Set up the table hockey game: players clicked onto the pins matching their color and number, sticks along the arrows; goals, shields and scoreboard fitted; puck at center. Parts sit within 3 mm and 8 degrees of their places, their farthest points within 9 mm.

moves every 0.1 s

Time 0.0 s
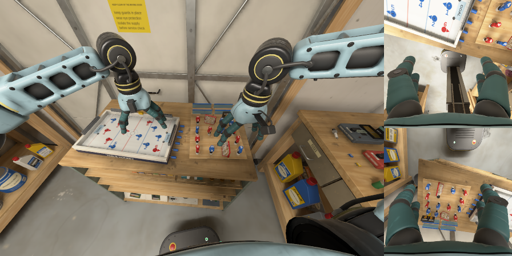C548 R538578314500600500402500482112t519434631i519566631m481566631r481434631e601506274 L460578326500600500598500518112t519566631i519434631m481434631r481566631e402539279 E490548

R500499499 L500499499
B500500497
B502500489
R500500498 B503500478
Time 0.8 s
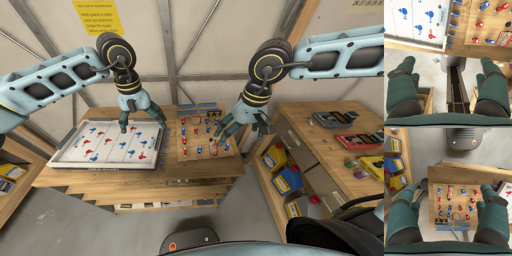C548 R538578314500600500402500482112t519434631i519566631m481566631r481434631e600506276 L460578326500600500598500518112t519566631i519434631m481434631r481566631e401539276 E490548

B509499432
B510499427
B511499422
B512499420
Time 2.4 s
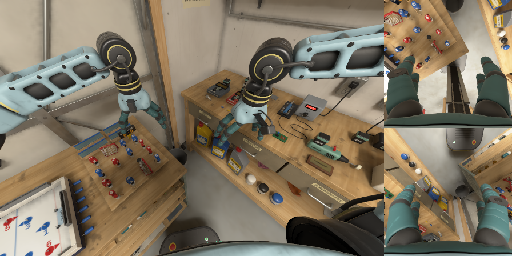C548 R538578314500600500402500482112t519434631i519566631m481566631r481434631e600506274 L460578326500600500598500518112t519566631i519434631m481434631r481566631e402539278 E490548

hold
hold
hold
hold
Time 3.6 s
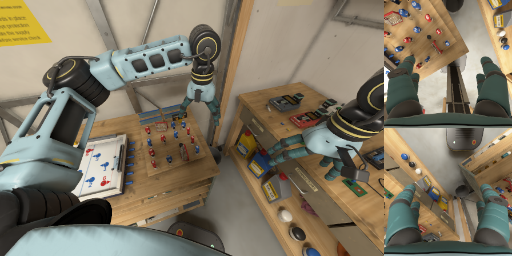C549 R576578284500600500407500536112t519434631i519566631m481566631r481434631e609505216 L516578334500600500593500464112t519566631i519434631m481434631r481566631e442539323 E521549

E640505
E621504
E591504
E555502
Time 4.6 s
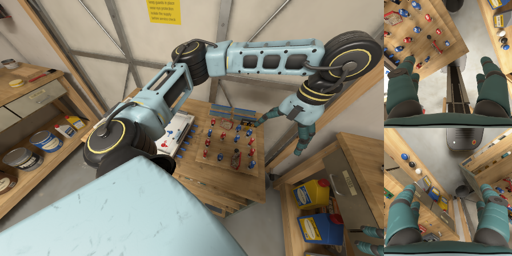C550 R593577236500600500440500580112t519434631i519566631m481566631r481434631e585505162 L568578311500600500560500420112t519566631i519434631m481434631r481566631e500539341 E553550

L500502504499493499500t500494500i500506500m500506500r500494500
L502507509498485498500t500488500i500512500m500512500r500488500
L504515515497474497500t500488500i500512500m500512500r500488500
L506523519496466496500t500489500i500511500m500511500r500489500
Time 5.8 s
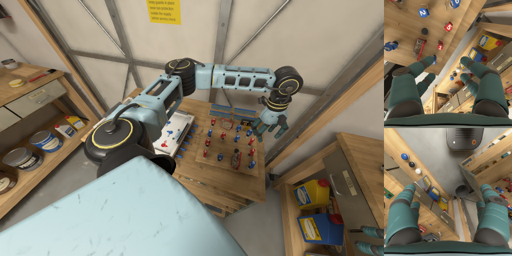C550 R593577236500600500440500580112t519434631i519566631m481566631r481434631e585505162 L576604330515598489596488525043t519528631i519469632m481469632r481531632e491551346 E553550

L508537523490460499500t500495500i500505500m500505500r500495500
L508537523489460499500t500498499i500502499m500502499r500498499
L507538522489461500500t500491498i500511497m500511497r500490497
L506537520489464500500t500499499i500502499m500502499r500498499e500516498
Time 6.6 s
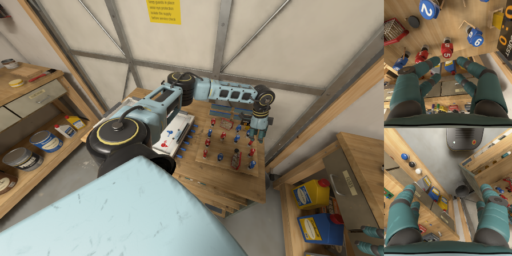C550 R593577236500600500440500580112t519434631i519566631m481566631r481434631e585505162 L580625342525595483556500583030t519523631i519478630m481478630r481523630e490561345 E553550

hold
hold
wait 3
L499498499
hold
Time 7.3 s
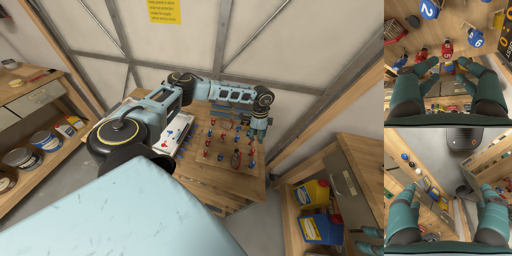C550 R593577236500600500440500580112t519434631i519566631m481566631r481434631e585505162 L580625342525595483556500583032t519524631i519476631m481476631r481524631e490562345 E553550

hold
hold
L499511498
L500522497500501499500
L500526496500502499500
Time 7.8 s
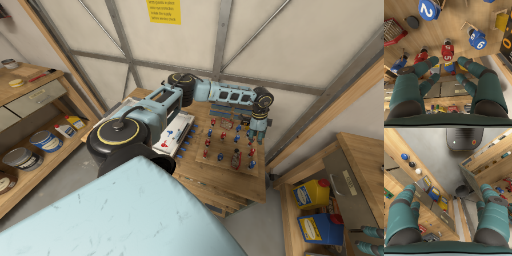C550 R593577236500600500440500580112t519434631i519566631m481566631r481434631e585505162 L580627342525595483556500583032t519524631i519476631m481476631r481524631e491563345 E553550

L499521497
L499512499
hold
hold
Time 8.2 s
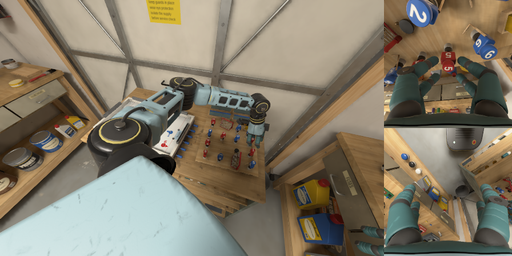C550 R593577236500600500440500580112t519434631i519566631m481566631r481434631e585505162 L580634341526595482557500582032t519524631i519476631m481476631r481524631e491565344 E553550

hold
L499500499t500494500i500506500m500506500r500495500
Lt500496499i500504499m500504499r500496499
L499501499t500487495i500520493m500520493r500480493
L499501499t500495500i500504500m500504500r500496500
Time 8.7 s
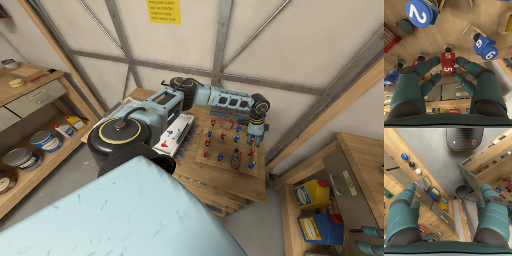C550 R593577236500600500440500580112t519434631i519566631m481566631r481434631e585505162 L580634341526595482557500582023t519519630i519481630m481482630r481519630e491565344 E553550

L499501499t500502501i500498501m500502501r500498501
L499501500m500498503r500502503
L499501500m500501502r500499502
L499498500t500488496i500518494m500515494r500485494
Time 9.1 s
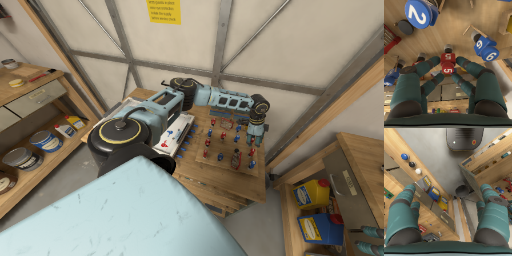C550 R593577236500600500440500580112t519434631i519566631m481566631r481434631e585505162 L580635341526595482557500582026t519521631i519479631m481485631r481515631e491566344 E553550

L499490499t500475489i500535482m500531482r500469482
L499481499t500467482i500545469m500539469r500461469
L498473500t500469483m500532474r500468474
L494467501i500545468
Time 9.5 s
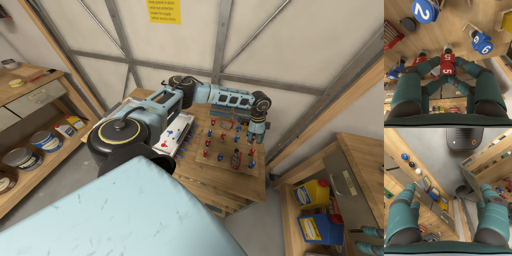C550 R593577236500600500440500580112t519434631i519566631m481566631r481434631e585505162 L580630341526595482557500582019t519517630i519482631m481496627r481505627e490564345 E553550

L483459506500499500500
L469456513500498500500
L452463521500497500500
L439476526500497501500
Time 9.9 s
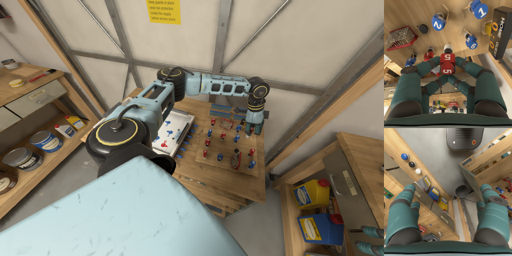C550 R593577236500600500440500580112t519434631i519566631m481566631r481434631e585505162 L572616345527595483555499583019t519517630i519482631m481496627r481505627e480558348 E553550

L430489529500497501500
L427497530500496501500
L426501531499496501500
L427503531499496501500
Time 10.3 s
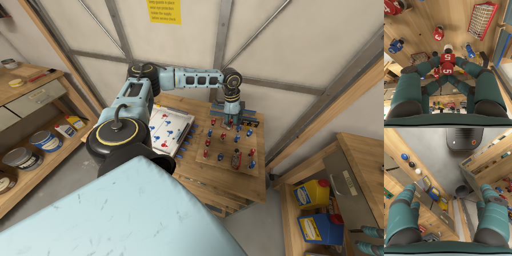C550 R593577236500600500440500580112t519434631i519566631m481566631r481434631e585505162 L551613354527595485552499585019t519517630i519482631m481496627r481505627e458556348 E553550

L427503531500496501500
L427503531500496501500
L426504531500496501500
L426504530500497501500
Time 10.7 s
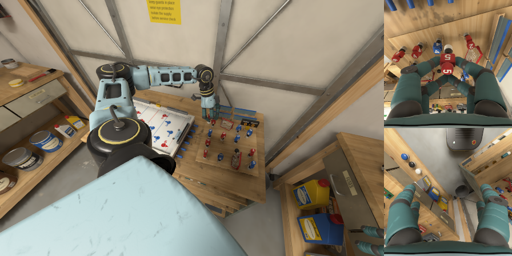C550 R593577236500600500440500580112t519434631i519566631m481566631r481434631e585505162 L527614364528595486548499588019t519517630i519482631m481496627r481505627e439553342 E553550

L427505530500497501500
L427505530500496501500
L428506530500496500500
L428506530500496500500e476495481
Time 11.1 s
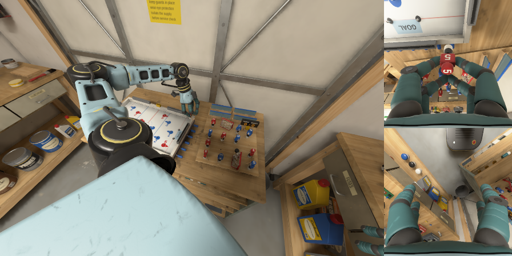C550 R593577236500600500440500580112t519434631i519566631m481566631r481434631e586505162 L502616375528595486544500590019t519517630i519482631m481496627r481505627e427549334 E553550

L428507530500496501500e481498484
L428508530500496501500e486500487
L430509529501496501500
L435510527501496501500
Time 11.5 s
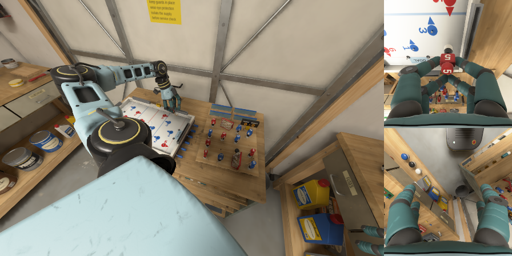C550 R593577237500600500440500580112t519434631i519566631m481566631r481434631e586505162 L475619387529595487539500592019t519517630i519482631m481496627r481505627e421549329 E553550

L449512521
L466513513
L483510506
L493505502
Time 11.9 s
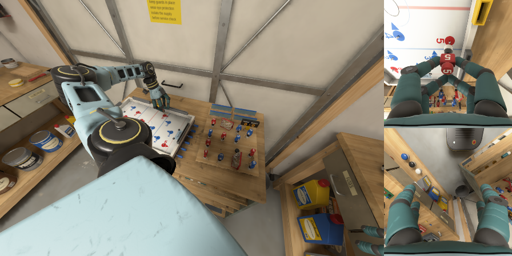C550 R593577236500600500440500580112t519434631i519566631m481566631r481434631e586505162 L461623393529595488537500593019t519517630i519482631m481496627r481505627e422549329 E553550

hold
hold
hold
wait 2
L501499498
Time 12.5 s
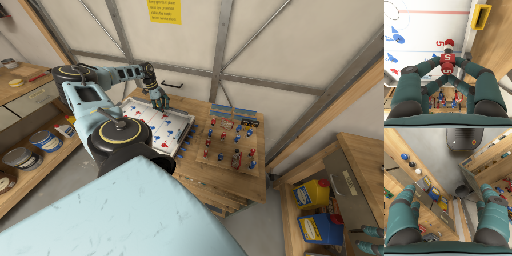C550 R593577236500600500440500580112t519434631i519566631m481566631r481434631e586505162 L460624393529595489537500593019t519517630i519482631m481496627r481505627e422549329 E553550

hold
hold
hold
L501501499499501500500t500471485i500545467
L502503501497502500500
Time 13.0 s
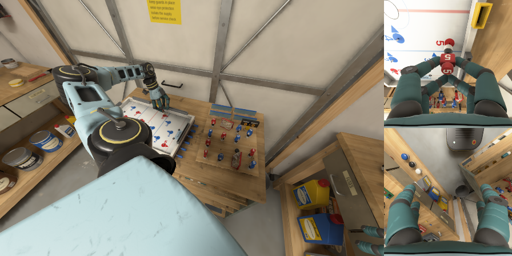C550 R593577236500600500440500580112t519434631i519566631m481566631r481434631e586505162 L460624393529595489537500593019t519517630i519482631m481496627r481505627e422549330 E553550

L502504501497503500500
L501504501
L500504500
L500505499
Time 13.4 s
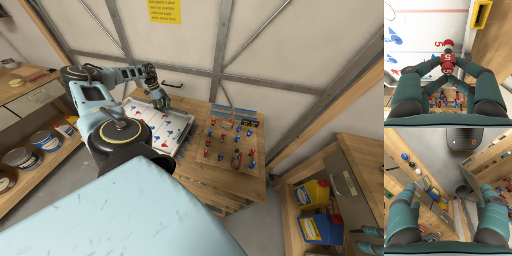C550 R593577236500600500440500580112t519434631i519566631m481566631r481434631e586505162 L461626394528595485540503592019t519517630i519482631m481496627r481505627e424550332 E553550

L500506498
L500508498
L500509499
L499510499
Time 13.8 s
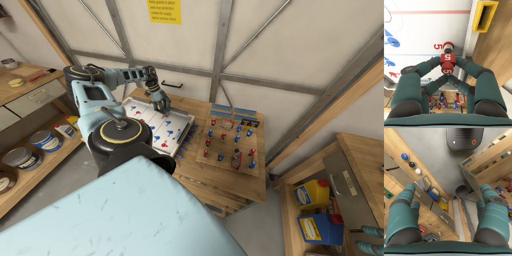C550 R593577236500600500440500580112t519434631i519566631m481566631r481434631e586505162 L461629394528595485540502592019t519517630i519482631m481496627r481505627e425551333 E553550

L499510499
L500511498
L500515499
L500517499t500469483i500544469
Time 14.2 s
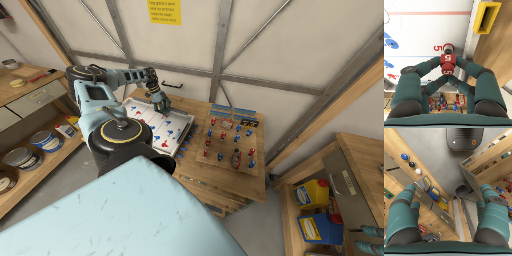C550 R593577237500600500440500580112t519434631i519566631m481566631r481434631e586505164 L461631395528595486539501592018t518517630i519483630m481496627r481505627e425551335 E553550

L500517499
L500516499
L500510500
L500503500
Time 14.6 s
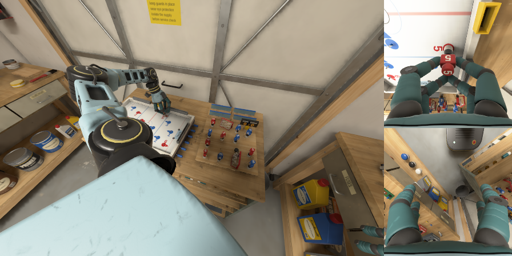C549 R593578237500600500440499580112t519434631i519566631m481566631r481434631e585505164 L460630395527595487539501592018t518517629i519483630m481496627r481505627e425551335 E553550

L500502500
hold
hold
hold
L500502499t500476489i500536480m500525483r500475483
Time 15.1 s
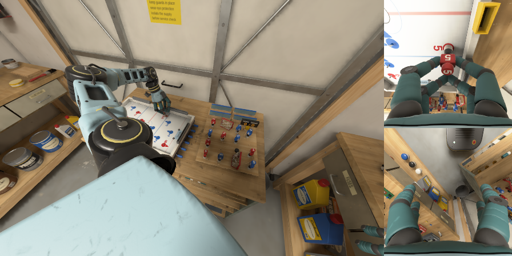C550 R593577237500600500440500580112t519434631i519566631m481566631r481434631e586505163 L461630394528595486539502592019t518517629i519482630m481496627r481505627e425551334 E553550

L500501499t500492497i500513495m500509495r500491495
L500500499t500501500i500499500m500499500r500501500
L500498498t500503500i500497500m500497500r500503500
L502490497500501500500t500505500i500496500m500495500r500505500
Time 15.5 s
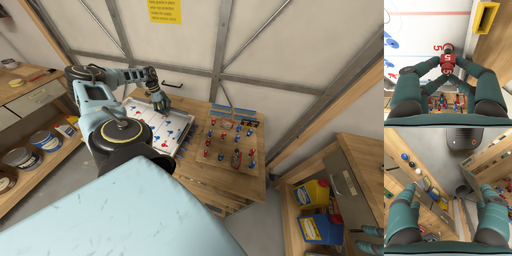C550 R593577237500600500440500580112t519434631i519566631m481566631r481434631e586505162 L461630394528595485540503592024t518520629i519479631m481493627r481508627e425551333 E553550

L508481494500502500500t500507501i500495500m500487502r500512502
L525476486502505501500t500507501i500495500m500486503r500514503
L544477476504508502500t500502501i500498500m500487503r500512503
L560482468506512503500r500508502
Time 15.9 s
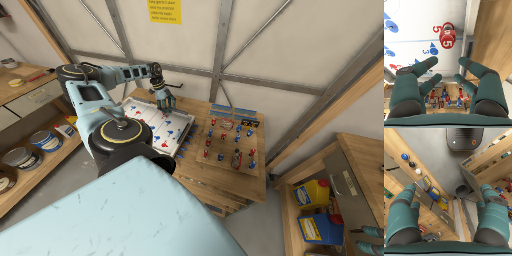C550 R593577236500600500440500580112t519434631i519566631m481566631r481434631e586505162 L471623389525596486545501589035t518526630i519475631m481480630r481520630e423549331 E553550

L568486464506513503500m500495501r500505501e503502504
L572491462506514503500m500497501r500503501
L573493462506514503500
L573495462505515503500
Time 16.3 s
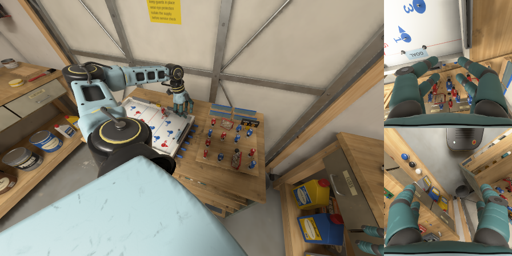C550 R593577237500600500440500580112t519434631i519566631m481566631r481434631e585505162 L495620377519598490559497580033t518525631i519475631m481476631r481524631e426550333 E553550

L573496462505515504500
L572498461505514504500
L572499461505514504500e548511526
L572500462505514504500e558509525
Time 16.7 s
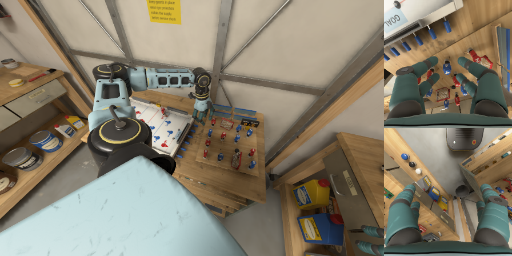C550 R593577237500600500440500580112t519434631i519566631m481566631r481434631e585505162 L516619366512599493571496570033t518525631i519475631m481476631r481524631e439553342 E553550

L572500462505515504500
L572502462505515504500
L572504462504515504500
L570507463504514504500
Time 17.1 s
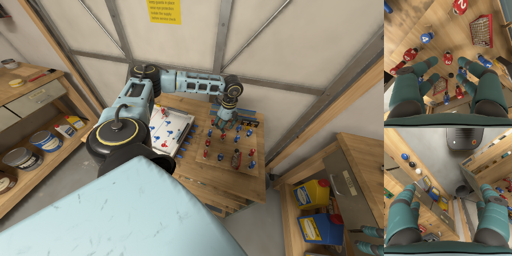C550 R593577236500600500440500580112t519434631i519566631m481566631r481434631e585505162 L544621352505600497584498555033t518524631i519475631m481476631r481524631e462557349 E553550

L566510465504513504500
L552514472503510503500
L535516480502507502500
L517513489
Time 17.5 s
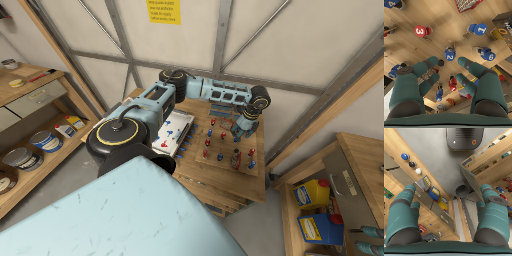C550 R593577236500600500440500580112t519434631i519566631m481566631r481434631e584505162 L561625344500600500590500545033t518525631i519475631m481476631r481524631e483560347 E553550

hold
L500502499
hold
hold
